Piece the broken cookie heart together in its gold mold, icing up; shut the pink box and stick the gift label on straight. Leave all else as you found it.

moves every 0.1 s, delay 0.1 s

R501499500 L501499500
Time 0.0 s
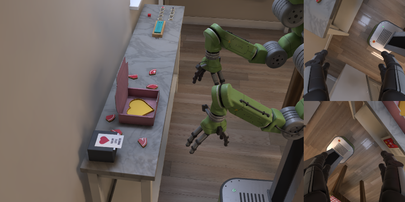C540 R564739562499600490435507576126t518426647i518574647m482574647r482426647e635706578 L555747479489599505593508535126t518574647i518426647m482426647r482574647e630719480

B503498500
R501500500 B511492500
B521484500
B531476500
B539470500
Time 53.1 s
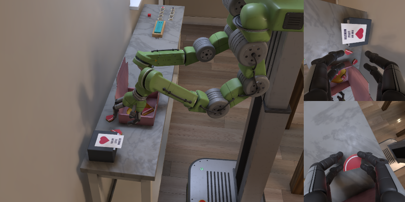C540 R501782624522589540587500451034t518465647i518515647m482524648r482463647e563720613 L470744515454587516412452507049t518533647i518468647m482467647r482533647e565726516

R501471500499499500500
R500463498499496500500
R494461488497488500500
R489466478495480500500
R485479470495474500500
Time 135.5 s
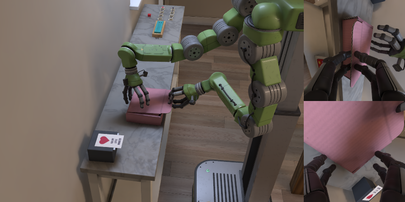C540 R481770569516593467567466434115t516427643i518558646m482558647r482442647e547713604 L522771574417554509446416506000t518505643i518491646m482492646r482506642e605737497

Rt504536504 Lt500490496i500525487m500526486r500484493
Rt504539503 Lt500490495i500526486m500527485r500483492
Rt504541502 Li500524487m500526486r500484493
R504502498501506497500t504543501 L495499503t500496498i500512495m500512495r500493497
R498503501502508498500t504543501 L496499503t500501500i500501500m500501500r500501500
R495504504503508500500t504539500 L498499502t500503501i500500499m500500499r500502501
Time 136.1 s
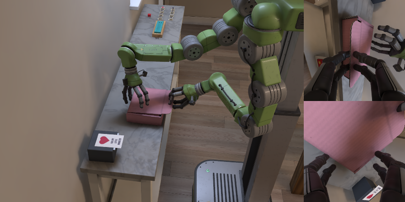C540 R480770569515594468567467434107t517436645i518558646m482558647r482442647e546713604 L522772573417555509446416506000t518502641i518490646m482490646r482504641e605737497

R491503506504508501500 L500498502t500505503i500501499m500500499r500504502
R492500505503506501500t502510499 L502498501t500505502i500500499m500500499r500504501
R497499502t502498500 Lt500505501i500498499m500498499r500505500
Rt498478502 Lt500505500r500503500
Rt497473501 Lt500502500i500498500m500498500r500500501
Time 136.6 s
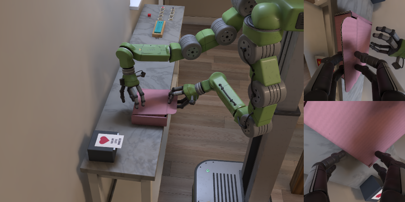C540 R476771571511595471561470426073t522469646i518558646m482558647r482442647e545712604 L522771574416554509446416506005t518508643i518487646m482487646r482509642e604737497

Rt497478500 L504500500t500503502i500497501m500496501r500502502
L509500499t500505503i500497501r500505503
Rt499496499 L513499498t500506503r500506503
L517498497t500505502r500505502
R502501499503500503500 L516499497499501497500
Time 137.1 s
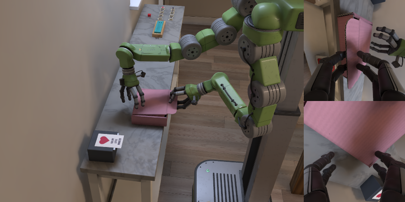C540 R475771571511595471561471426099t519443647i518558646m482558647r482442647e545712604 L525771573416554509446416506014t518514645i518484646m482483647r482514645e604736496

R504503498507501505500 L513499499499502493500i500499500r500502501
R504503498508501506500 L506498500499502490500
R502503498507501506500 L499499501498503490500t500501500
R502503499506501504500 L497499501499503492500r500501500
R502502500505500503500 L499499501499501495500
